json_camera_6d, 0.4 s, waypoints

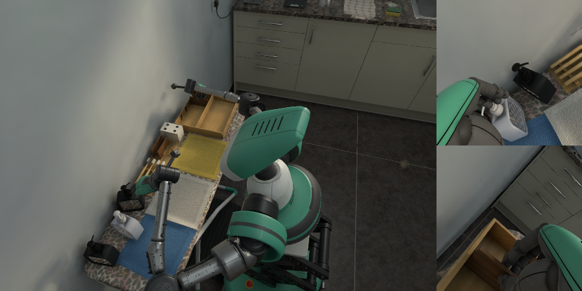R -122 -279 1668, 9 58 81, 20 -80 56, 0, tips 15 40 124, 21 55 125, 4 54 125, -13 53 122, -27 51 109. L -246 183 1054, 5 65 76, 95 20 -23, 96, tips 15 12 123, 21 -106 124, 4 -106 125, -13 -107 122, -28 -104 102. Base. Camera 1903, -5 -65 -76
{"right": {"position": [-0.122, -0.279, 1.668], "rotation": [-0.975, -0.115, 0.192, 0.205, -0.804, 0.558], "gripper": 0.000, "thumb": [0.015, 0.040, 0.124], "index": [0.021, 0.055, 0.125], "middle": [0.004, 0.054, 0.125], "ring": [-0.013, 0.053, 0.122], "little": [-0.027, 0.051, 0.109]}, "left": {"position": [-0.246, 0.183, 1.054], "rotation": [0.298, -0.737, 0.606, 0.953, 0.199, -0.227], "gripper": 0.096, "thumb": [0.015, 0.012, 0.123], "index": [0.021, -0.106, 0.124], "middle": [0.004, -0.106, 0.125], "ring": [-0.013, -0.107, 0.122], "little": [-0.028, -0.104, 0.102]}, "base": [0.000, 0.000, 0.000]}

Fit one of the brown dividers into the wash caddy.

{"right": {"position": [-0.122, -0.281, 1.664], "rotation": [-0.975, -0.114, 0.193, 0.205, -0.803, 0.560], "gripper": 0.000, "thumb": [0.013, 0.064, 0.113], "index": [0.020, 0.039, 0.118], "middle": [0.004, 0.046, 0.121], "ring": [-0.012, 0.049, 0.120], "little": [-0.027, 0.050, 0.108]}, "left": {"position": [-0.246, 0.183, 1.054], "rotation": [0.298, -0.737, 0.606, 0.953, 0.199, -0.227], "gripper": 0.096, "thumb": [0.015, 0.012, 0.123], "index": [0.021, -0.106, 0.124], "middle": [0.004, -0.106, 0.125], "ring": [-0.013, -0.107, 0.122], "little": [-0.028, -0.104, 0.102]}, "base": [0.000, 0.000, 0.000]}
